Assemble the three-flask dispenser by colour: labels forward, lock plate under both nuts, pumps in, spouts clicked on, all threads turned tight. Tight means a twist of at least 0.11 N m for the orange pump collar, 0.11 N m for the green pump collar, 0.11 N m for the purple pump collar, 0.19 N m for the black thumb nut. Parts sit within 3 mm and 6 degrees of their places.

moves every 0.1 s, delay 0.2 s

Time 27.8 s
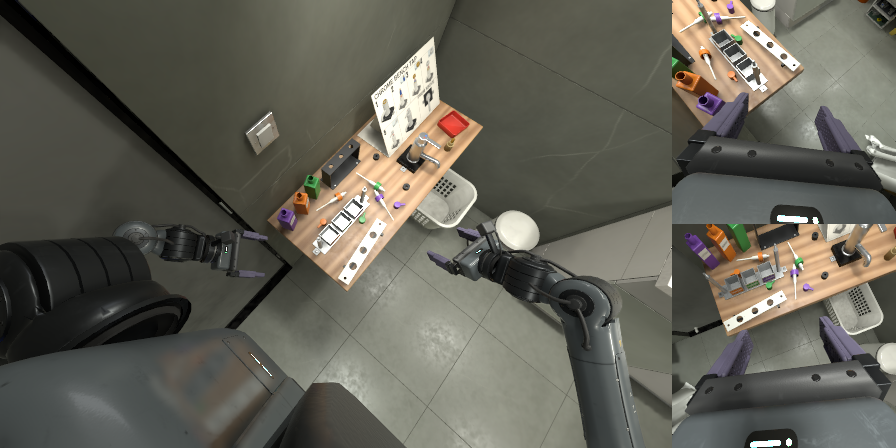C572 R573663289469580552581494558094e598611180 L449680285570571501499503400094e365605224

hold
B500499502
B501496507
B503493513
B505489520
B506485527
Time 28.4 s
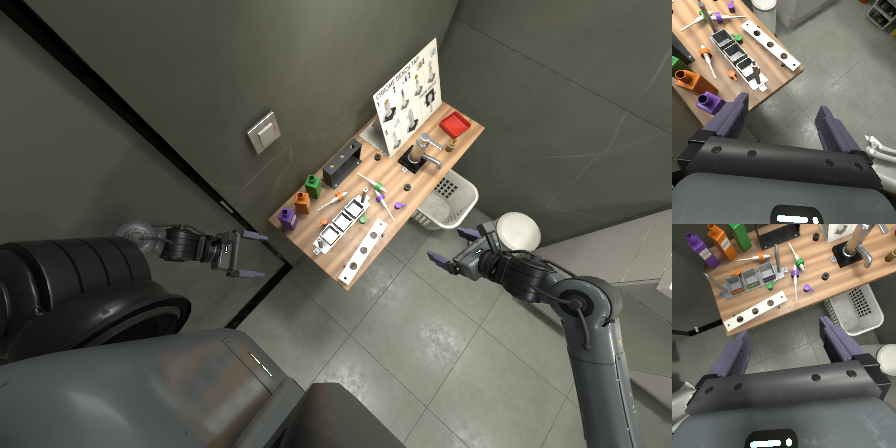C572 R573663290469580552581494559094e598611180 L449680284570571502499503400094e365605224

B508481534
B510478539
B511475545
B512473551
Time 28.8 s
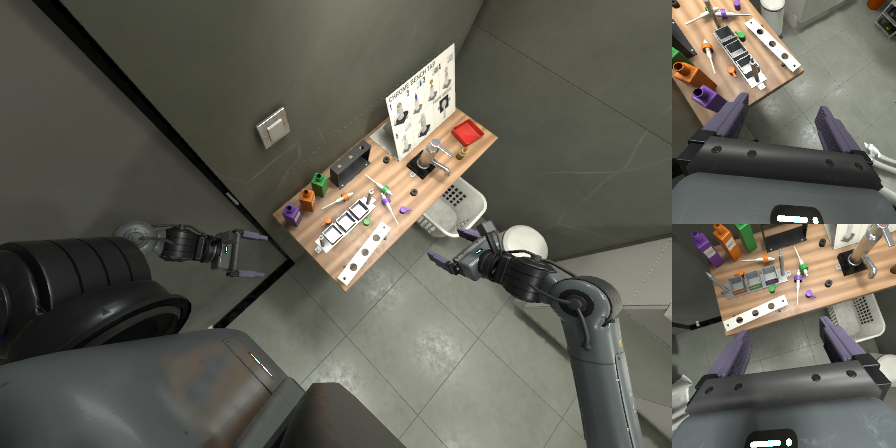C571 R575664292468580551580494559094e599612182 L451681286570571502500503400094e366605227

B513470556
B515467560
B516465565
B517463569
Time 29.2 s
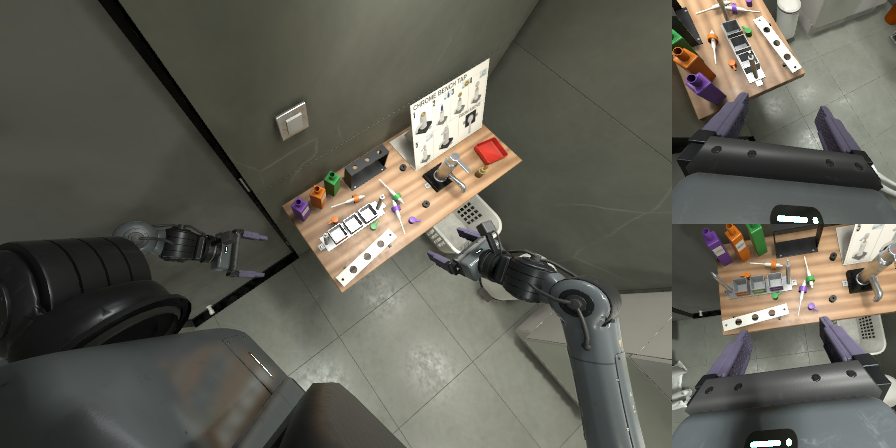C572 R571663292467580551579494561094e598611181 L447680282570571504503503400094e364604222

B518461573
B519459576
B520457579
B521457580
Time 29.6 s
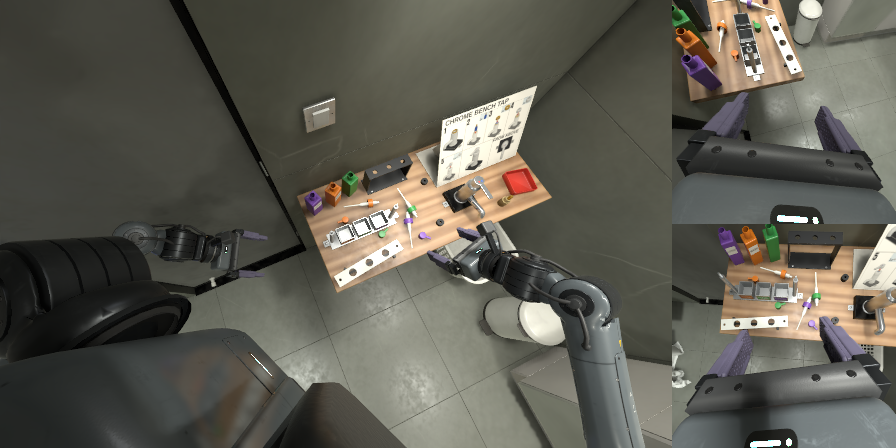C571 R573660298467580551579494561094e598608187 L449677290570571504502503400094e365601230

B521456582
B521456583
B522455584
B522455583
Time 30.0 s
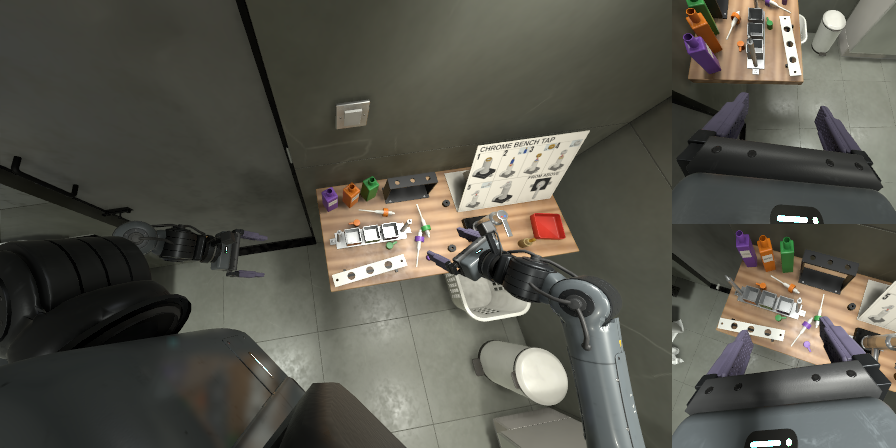C572 R572664291466580550578494563094e600613180 L448681280570571505504503400094e366606219

B521456582
B520457581
B520457580
B520458578
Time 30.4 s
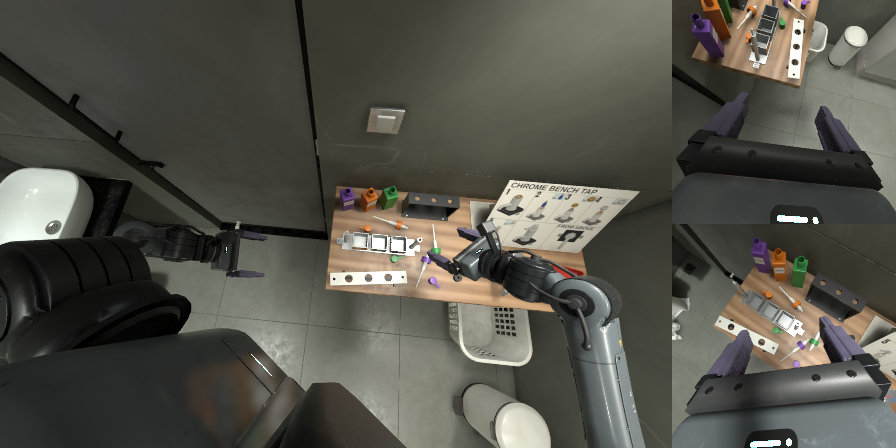C571 R572668295467580551579494561094e597616184 L448685286570571504502503400094e364610227

B519460575
B518462571
B517464567
B516466563
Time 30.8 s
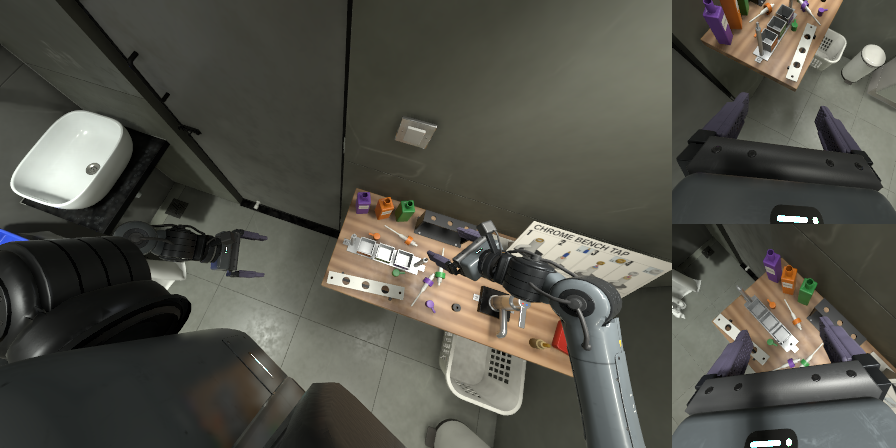C571 R574668293467580551579494561094e600616182 L450685284570571504503503400094e367609224

B514468559
B512471554
B511474548
B510477542
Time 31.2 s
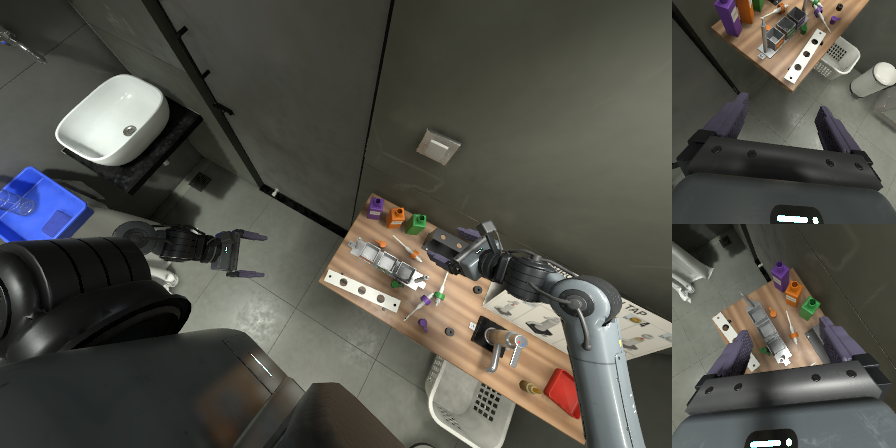C572 R574665291468580551580494560094e599613181 L450682284570571503501503400094e366606224

B509480536
B507483530
B505487524
B504490518
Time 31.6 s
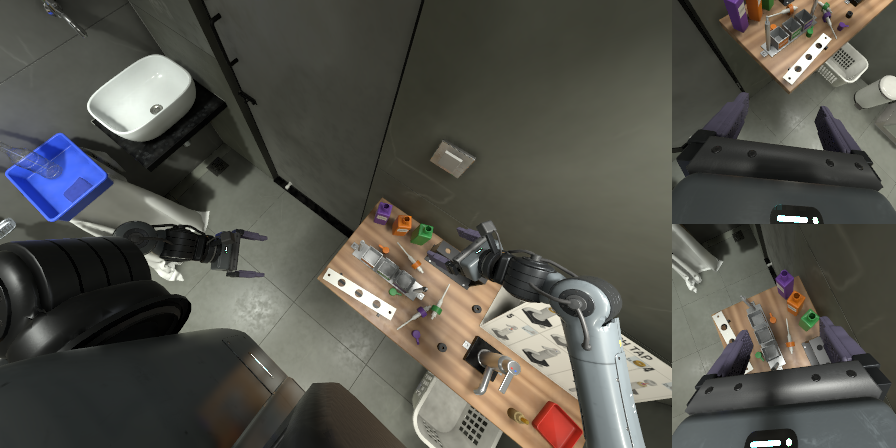C572 R572660295468580551580494560094e598608185 L448677288570571503501503400094e365601227

B503494511
hold
hold
hold
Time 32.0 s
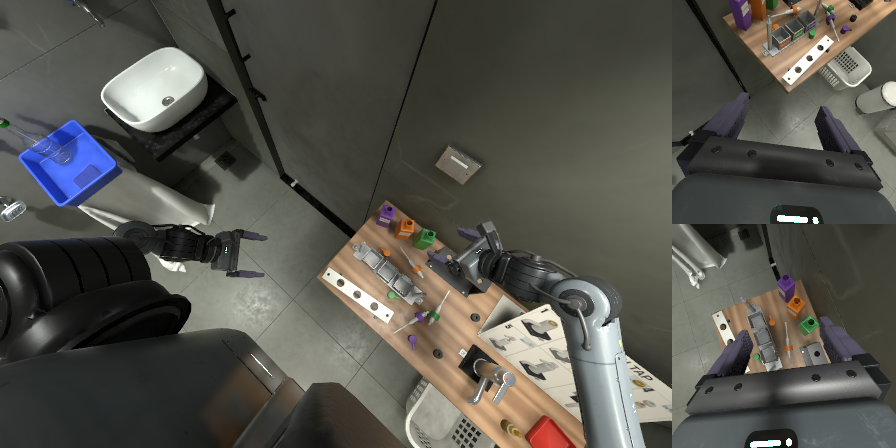C570 R572663292468580551580494559094e597611183 L447680286570571502500503400094e364604225

hold
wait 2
R500502500 L500502500
R500509500e500509500 L500509500e500509500
R500517500e500518500 L500517500e500518500
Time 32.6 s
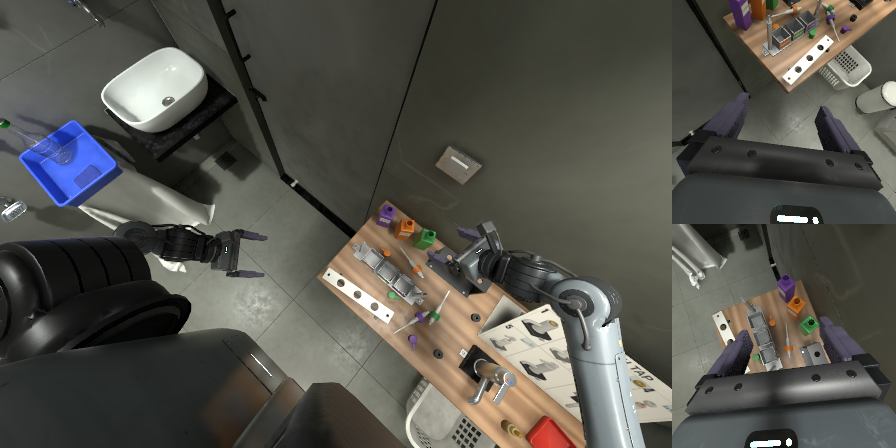C570 R571663292468580552580494559094e597611183 L447680286570571502500503400094e364604225

R500523499e500522500 L500523500e500522500
R500524500e499522500 L500524500e501522500
R500524500e499521500 L500523500e501521500
R500519500e500519500 L500519499e500519500
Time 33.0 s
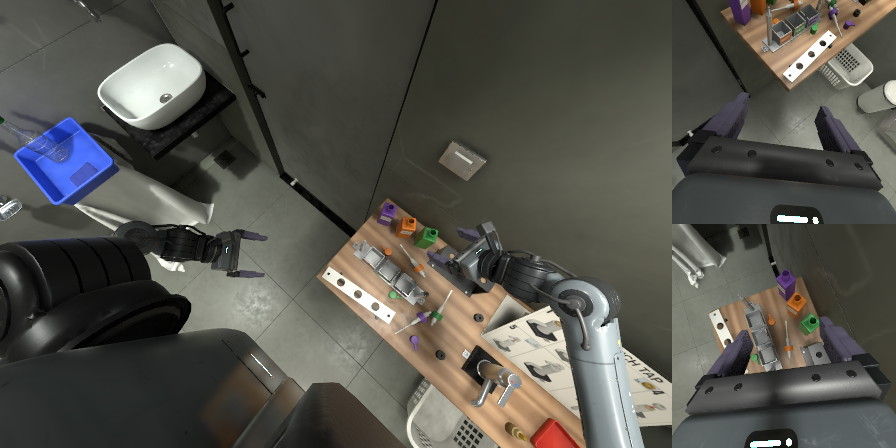C571 R573662293469580552581494559094e599609184 L449679288570571502499503400094e366603227

R500510500e502515501 L500511500e498515499
hold
hold
L500500500
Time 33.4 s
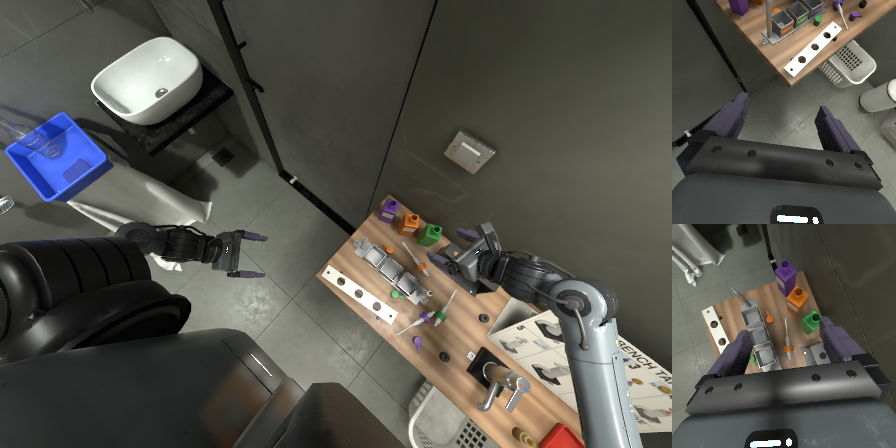C571 R576664289468580552580494559094e601612180 L451681284570571502500503400094e368606222

hold
hold
R499505504501503501460
R497511509502506502460
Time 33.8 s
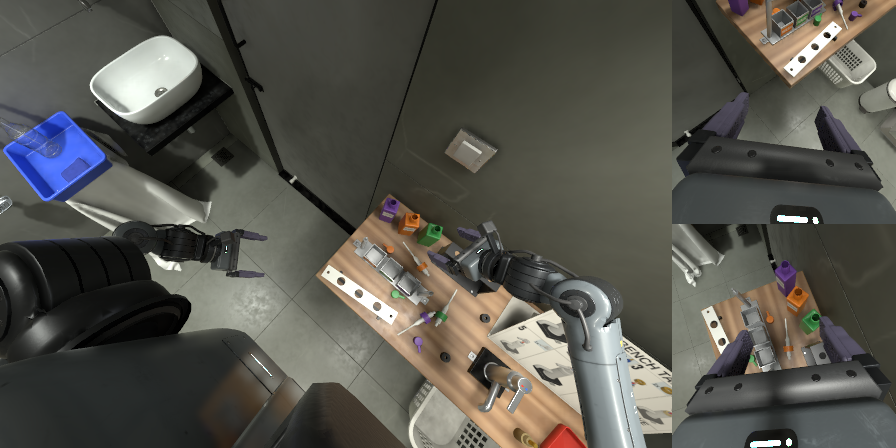C571 R576663289468580552580494559094e602611180 L451680284570571502500503400094e368604222

R494519516504511503460
R493526523507517504500
R491533528509521505500
R490536530510523506500
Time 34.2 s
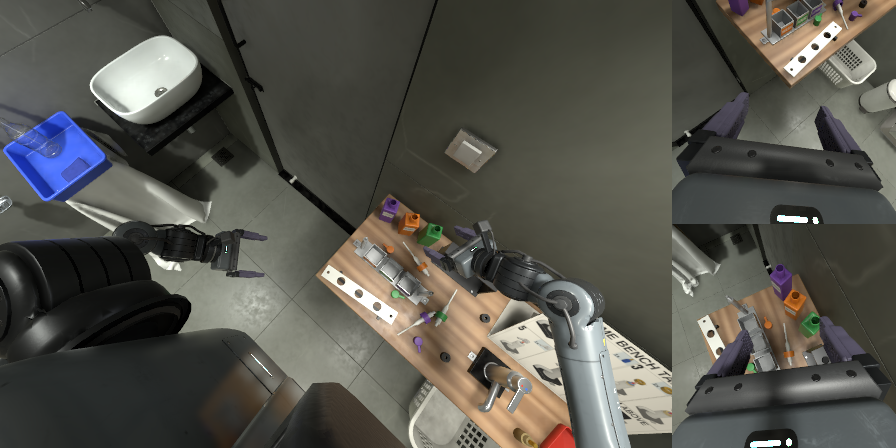C571 R574667293471577557586494551094e599615180 L452680284570571502500503400094e368604222

R491534529509522505460
R493530524507520504468
R495521517506514503500
R497513510504508502500
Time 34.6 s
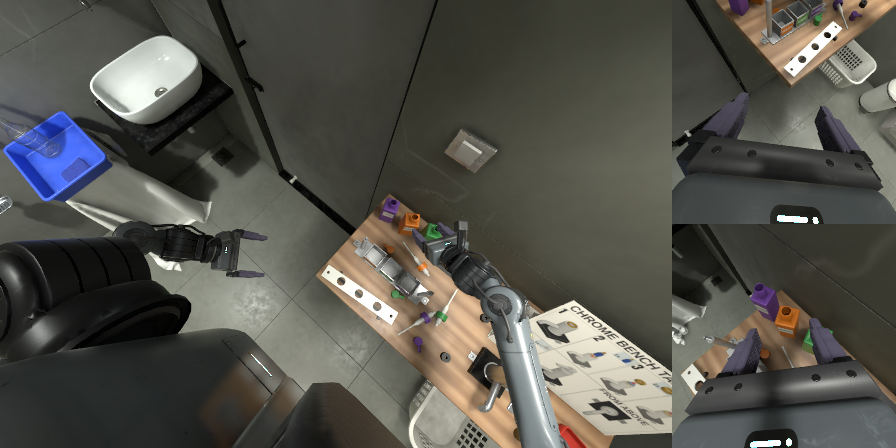C571 R570682306486567573598498521061e587628180 L451680284570571502500503400094e368604222

R500506505502504501500
R499502502501502500500
hold
hold
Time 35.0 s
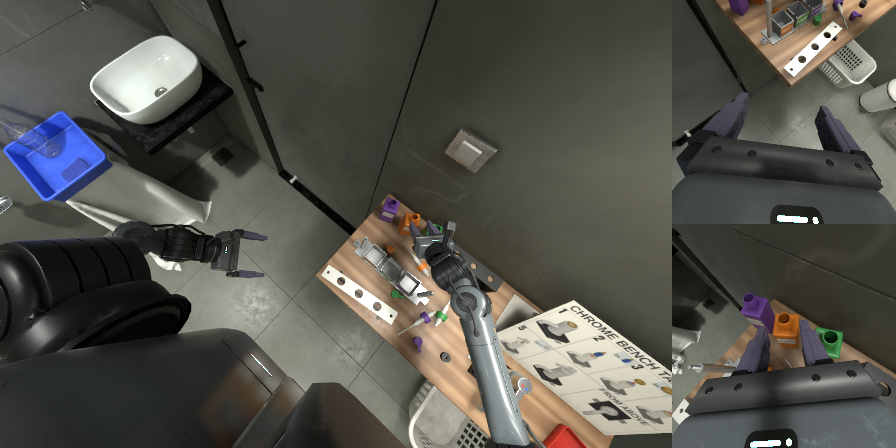C571 R569689311494562578600500507043e581633181 L451680284570571502500503400094e368604222

hold
R500503504
R499508509
R499513516
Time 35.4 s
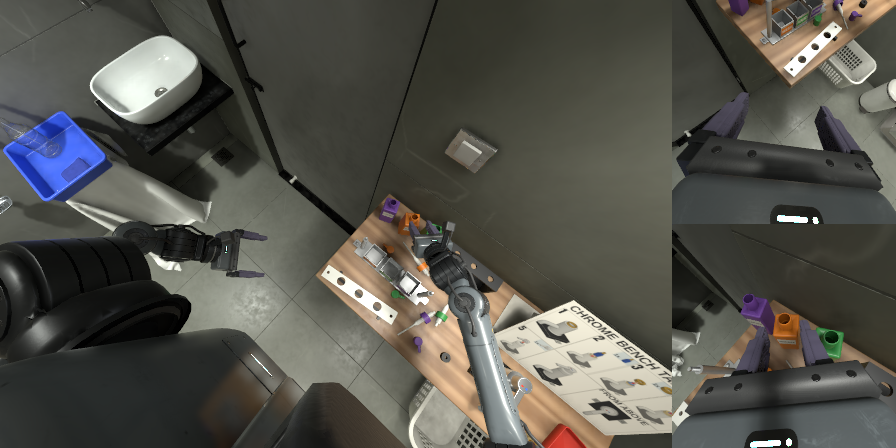C571 R569689311495562578600500506043e580634181 L451680284570571502500503400094e368604222

R499516520
R499514519
R498512515
R499508510
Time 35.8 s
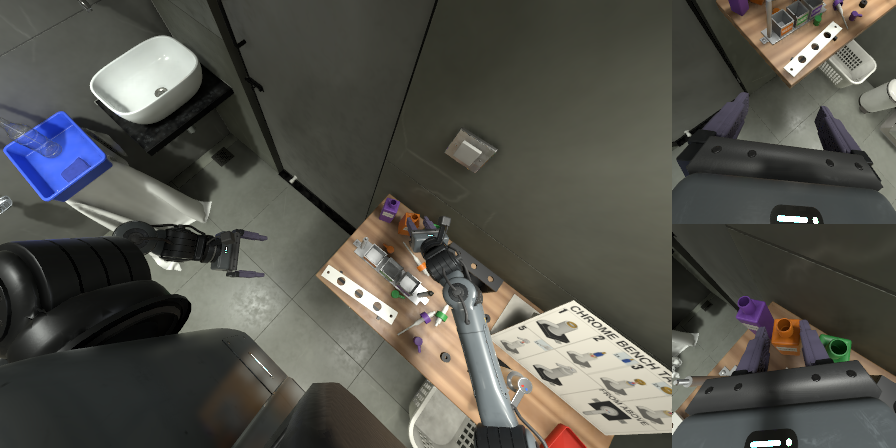C571 R568694317495562578600500506043e577634188 L451680284570571502500503400094e368604222

R500505506
R500503503
hold
hold
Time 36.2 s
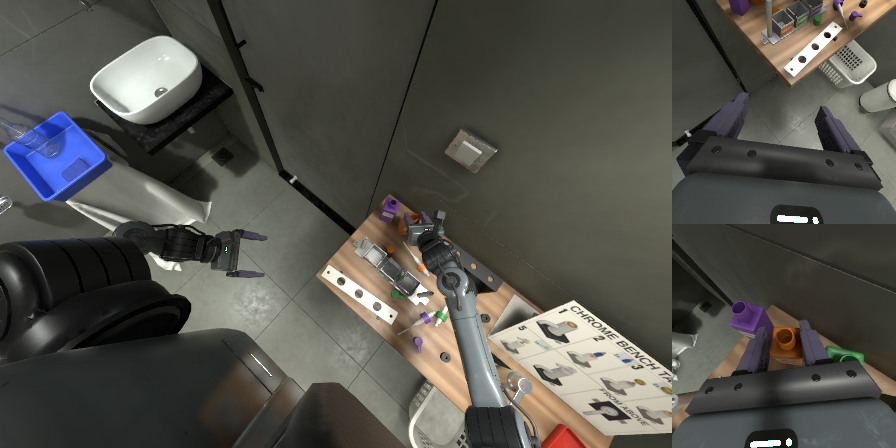C571 R568698322495562578600500506043e575634194 L451680284570571502500503400094e368604222

R501500500500500500473
hold
R500499500
hold
hold
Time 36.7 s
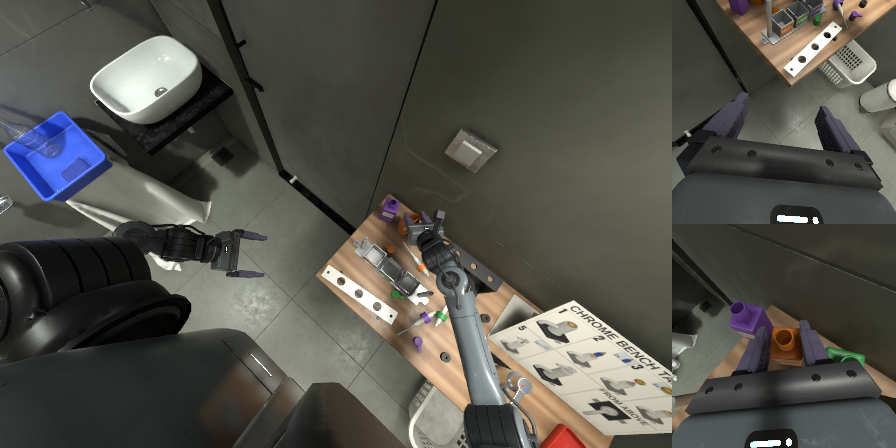C571 R568698323495562578600500506038e575634195 L451680284570571502500503400094e368604222

hold
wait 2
R501494500
R500487499500501500500
R492480493500505500500e498505486
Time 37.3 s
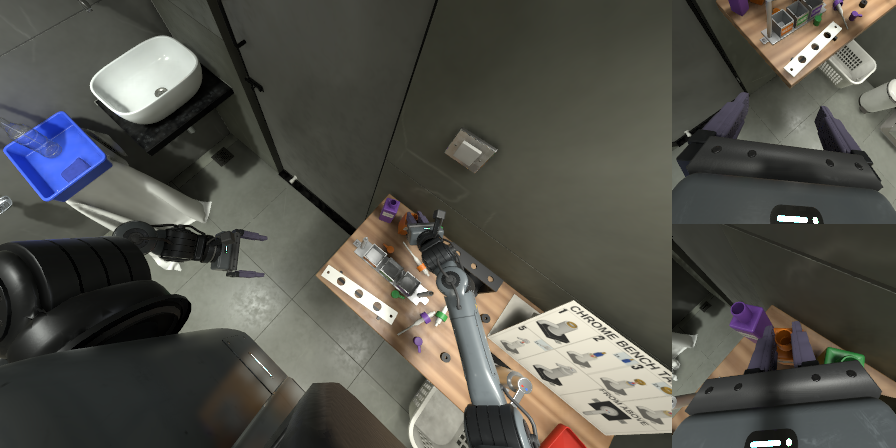C571 R568698323495562578600500506024e575634195 L451680284570571502500503400094e368604222

R481478483500510500500
R471480474500515500500
R467481470500519500500
R466481469500520500500
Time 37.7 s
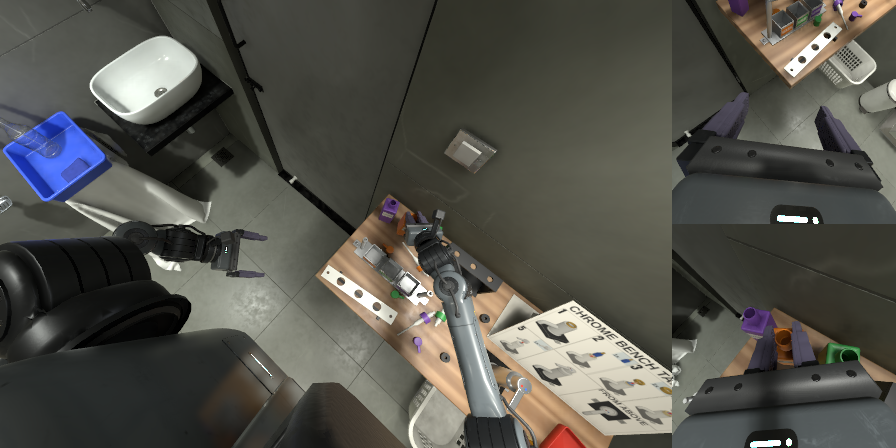C571 R564690319501562578600500498024e574636188 L451680284570571502500503400094e368604222

R467481470500520500500
R468491470500518500500e496501511
R469503472500517500500e498497525
R479507479500513499500e497496528
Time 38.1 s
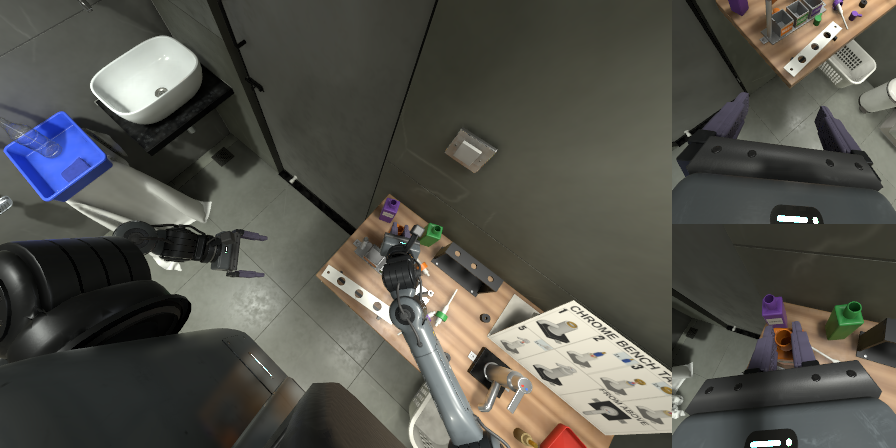C571 R550682305523563574595500470024e568641181 L451680283570571502500503400094e368604222

R487506487500508499500e497497522
R495503494500504499500
hold
R500500501
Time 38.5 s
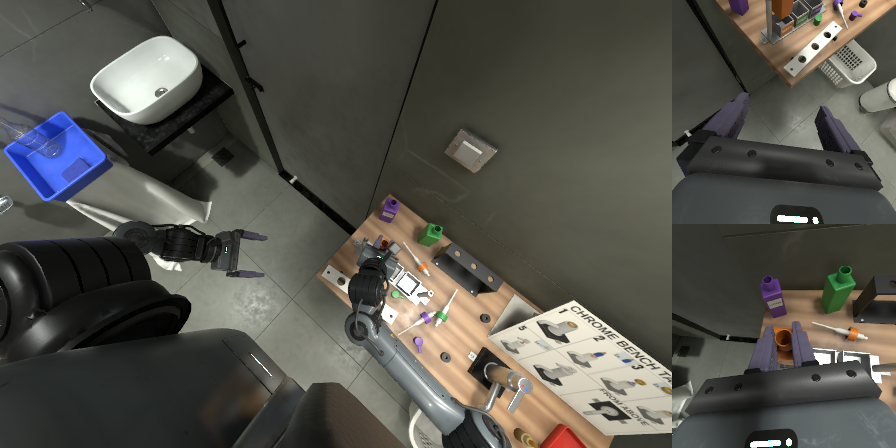C571 R540684296537563569588500453024e567640190 L451680284570571502500503400094e368604222

hold
R500500500
hold
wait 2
R500503500501500500500
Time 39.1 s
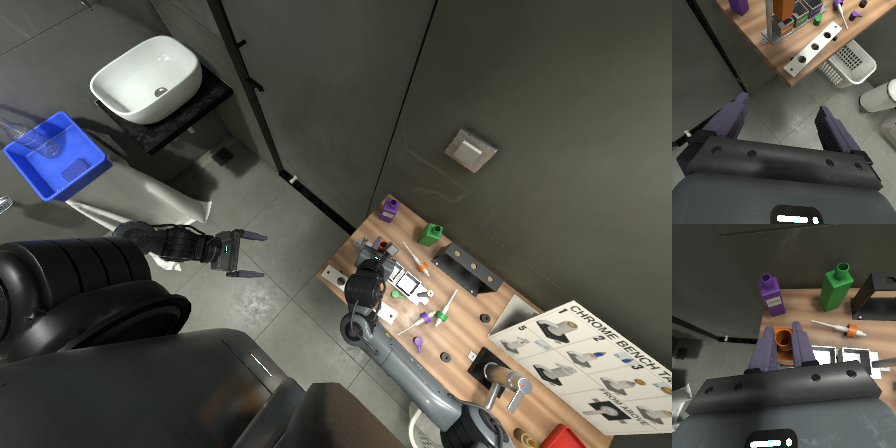C571 R539684295538563568587500452024e567640191 L451680284570571502500503400094e368604222

R499507500501499500500
R499511499
R500513499
R500514500
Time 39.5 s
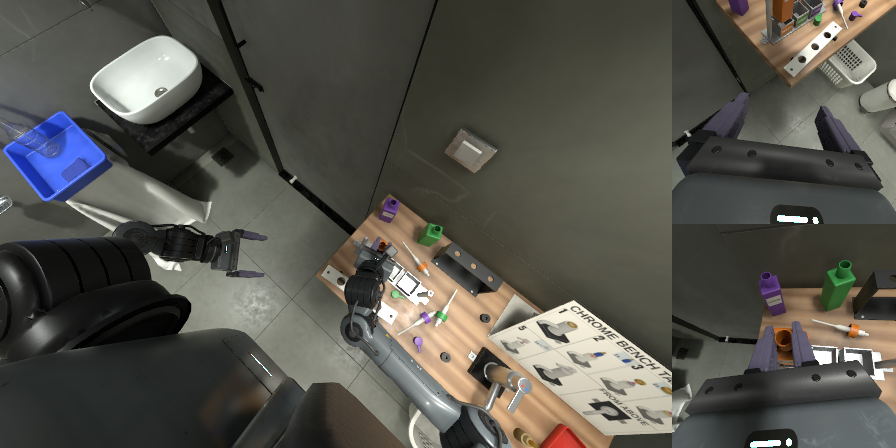C571 R539686295537562569588500452024e567640190 L451680284570571502500503400094e368604222

R500513500
R500512500
R500512500
R500509500
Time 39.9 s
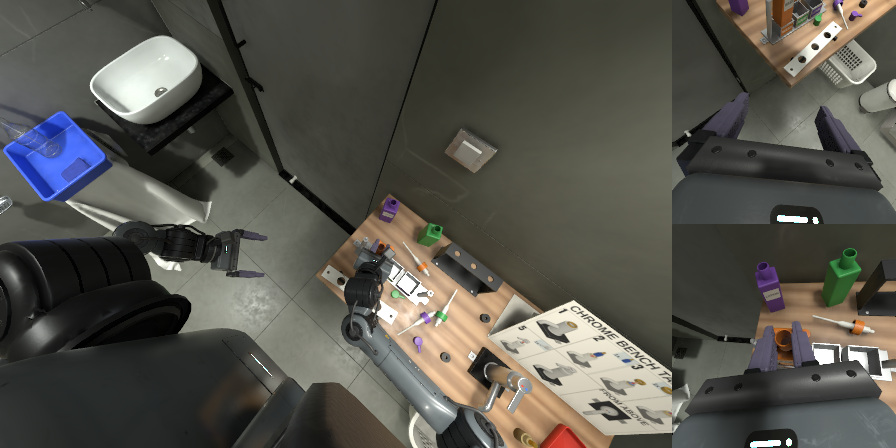C571 R539692295537562569588500452024e565641189 L451680284570571502500503400094e368604222

R500506500
R500504500
R500504500
hold
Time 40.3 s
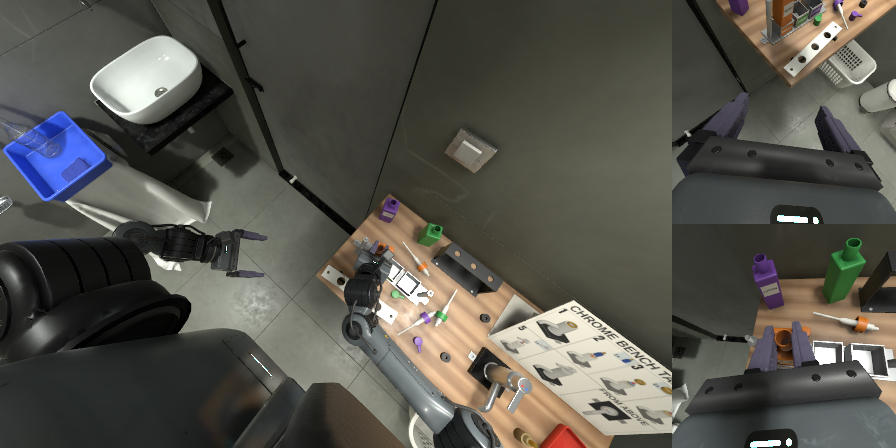C571 R539695295537562569588500452024e564642188 L451680284570571502500503400094e368604222

hold
hold
R500500500500500499514
hold
hold
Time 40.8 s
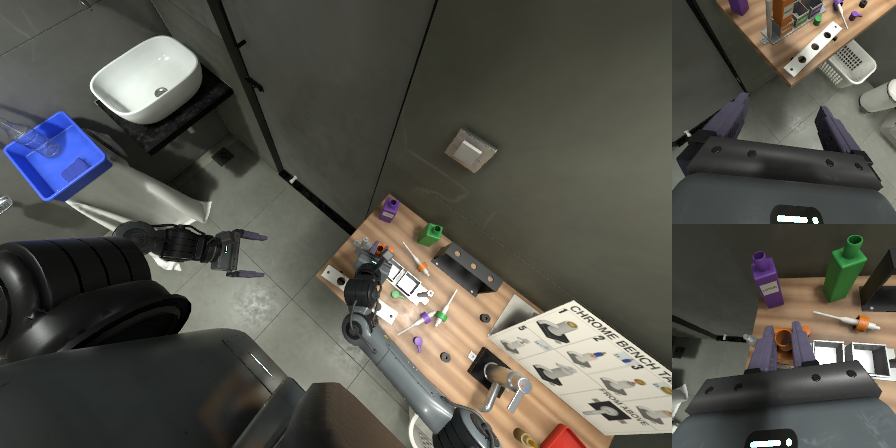C571 R539696295537562569588500452024e564642188 L451680284570571502500503400094e368604222

hold
hold
hold
hold
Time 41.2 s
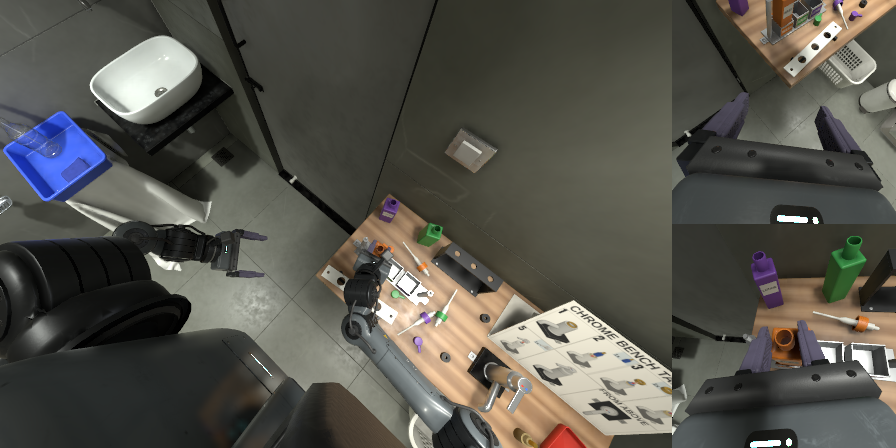C571 R539696295538562569588500452038e564642188 L451680284570571502500503400094e368604222

hold
R499495498
R497489496500500500506
R498480498500498500500
R501474505500496500500
R509477522500493500500
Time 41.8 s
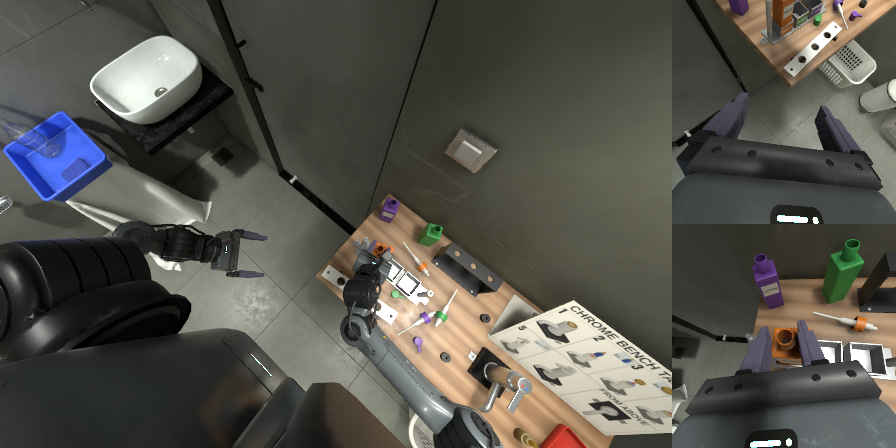C571 R539694294538562569588500452038e564641189 L451680284570571502500503400094e368604222

R514485537500490500500
R517499543500489500500
R516512542500489501500
R514512538500489501500
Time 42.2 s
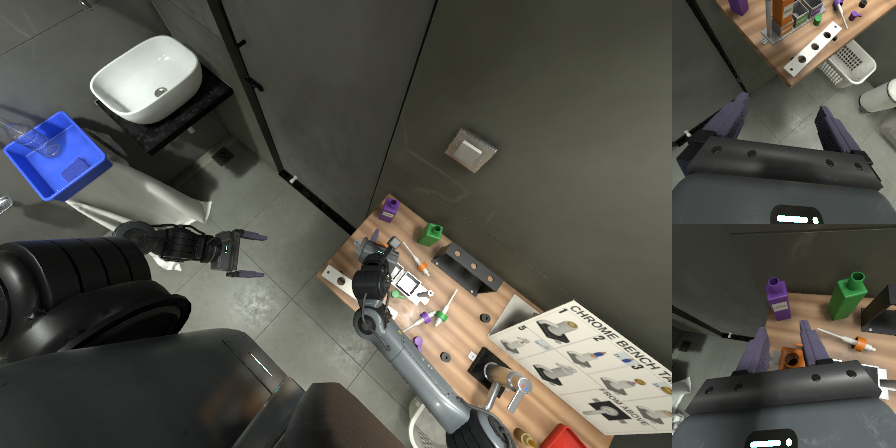C571 R542685303531561573592499462044e569639189 L451680284570571502500503400094e368604222

R513506534500490501500
R510502525500493501500
R506501514
R502501506500498500500
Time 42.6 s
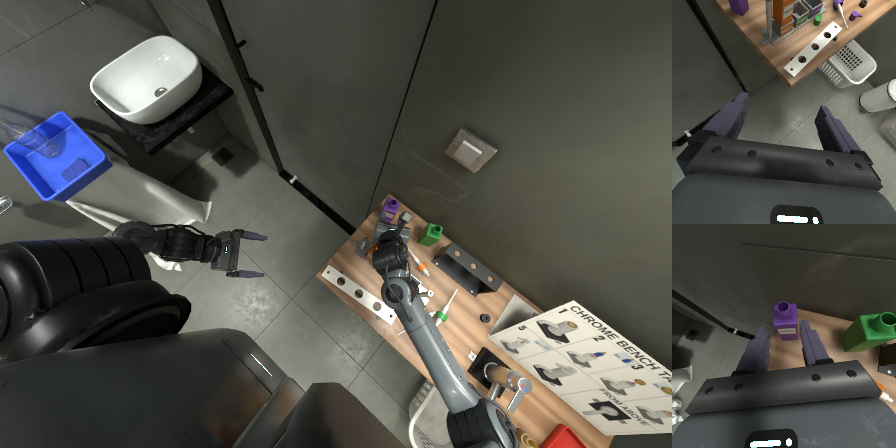C571 R548688320519562577597500476044e569637195 L451680284570571502500503400094e368604222

R501500503
hold
hold
hold
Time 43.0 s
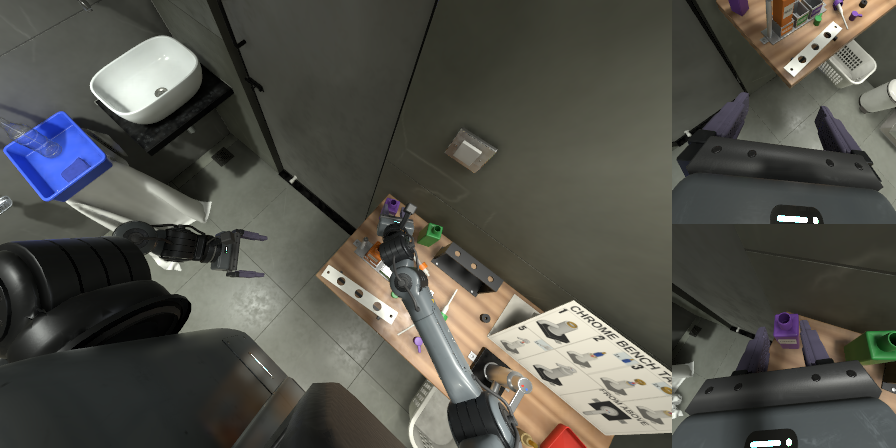C571 R550688324516562577598500480044e569636198 L451680284570571502500503400094e368604222

R501504504
R502508509
R503512516
R504515520500499500500
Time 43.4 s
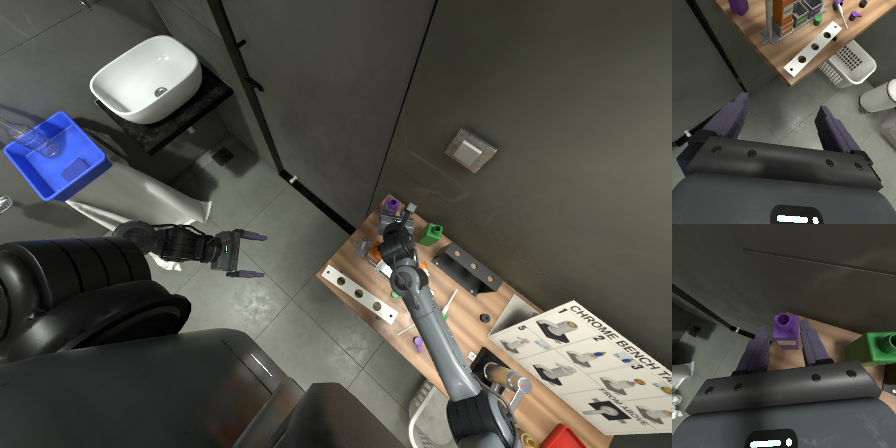C571 R550690325516562577598500480044e569636198 L451680284570571502500503400094e368604222

R504514519
R503512515
R502509510
R501505507
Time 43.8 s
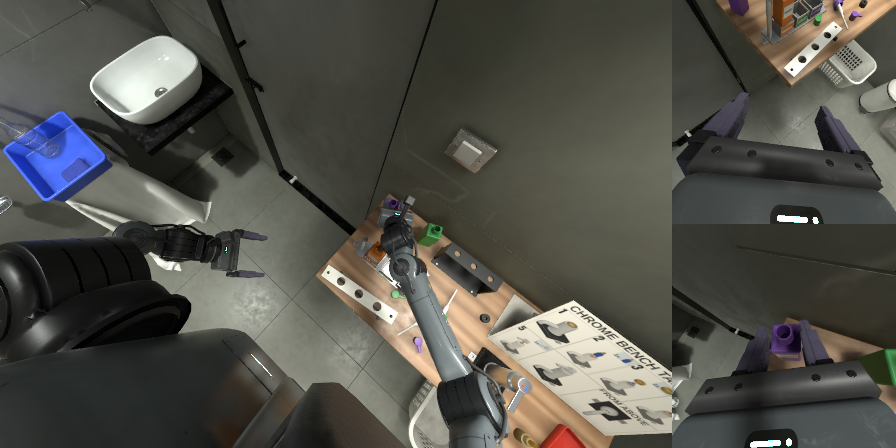C571 R552696333515562577598500481044e565635206 L451680284570571502500503400094e368604222

R501502504
R500501501
hold
R500500499500500500473
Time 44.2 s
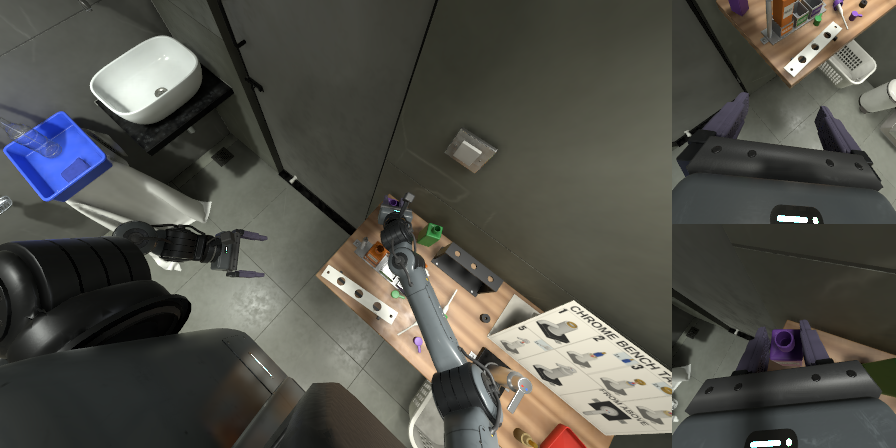C571 R552698336515562577598500481044e562634210 L451680284570571502500503400094e368604222

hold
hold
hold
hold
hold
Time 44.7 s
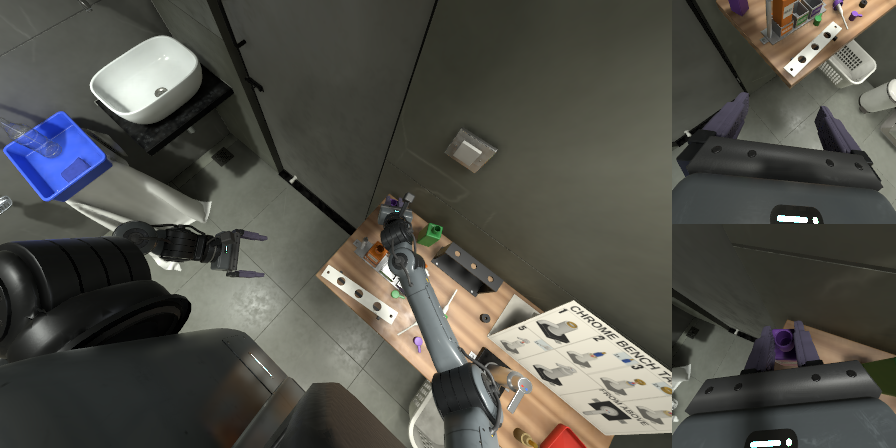C571 R552698336515562577598500481024e563634210 L451680284570571502500503400094e368604222

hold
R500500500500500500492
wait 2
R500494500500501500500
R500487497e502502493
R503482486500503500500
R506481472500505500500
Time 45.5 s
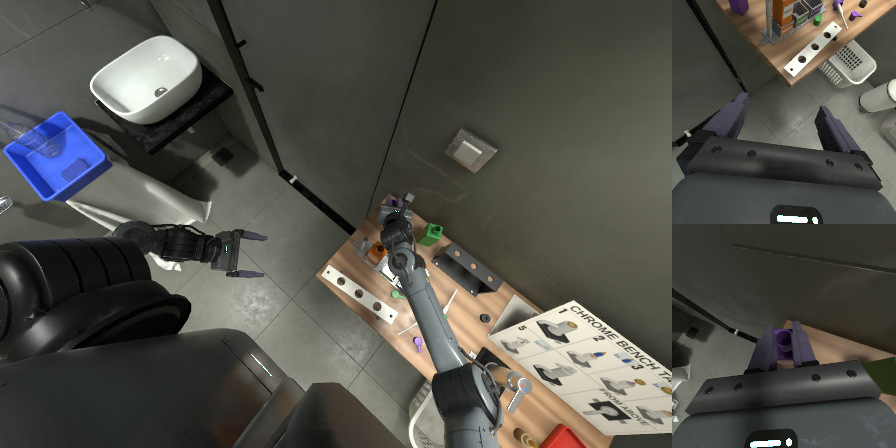C571 R552697336515562577598500480024e563634209 L451680284570571502500503400094e368604222

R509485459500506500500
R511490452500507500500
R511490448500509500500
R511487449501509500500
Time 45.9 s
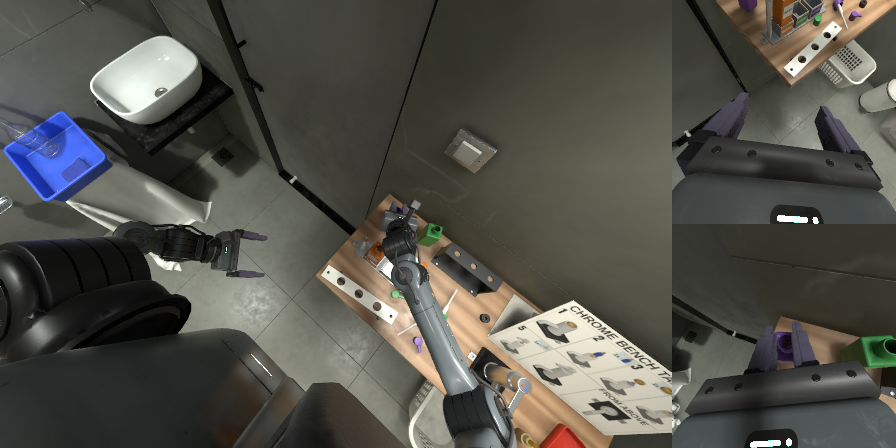C571 R555689325520562576597500474024e569637198 L451680284570571502500503400094e368604222

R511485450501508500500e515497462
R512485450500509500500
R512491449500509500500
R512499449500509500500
